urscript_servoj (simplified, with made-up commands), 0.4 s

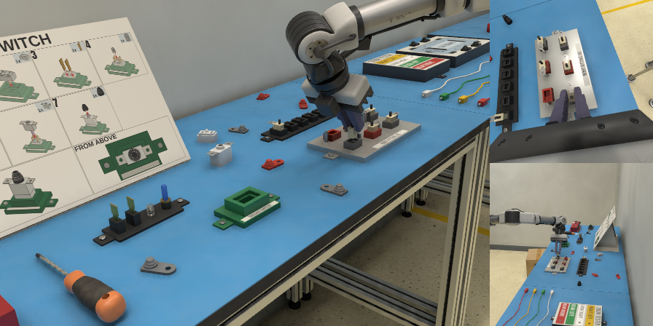R joints 57 105 -105 88 -98 105 141, 737 -264 61, -23 -55 -80, -92 40 -1, 14. Torso joints 556. Base. Camera 599 644 379, 34 -85 -40, -94 -35 -6
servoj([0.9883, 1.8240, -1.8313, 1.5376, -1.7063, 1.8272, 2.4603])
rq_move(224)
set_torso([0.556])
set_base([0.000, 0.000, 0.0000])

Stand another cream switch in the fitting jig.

servoj([0.9859, 1.8144, -1.8387, 1.5381, -1.7123, 1.8197, 2.4655])
rq_move(255)
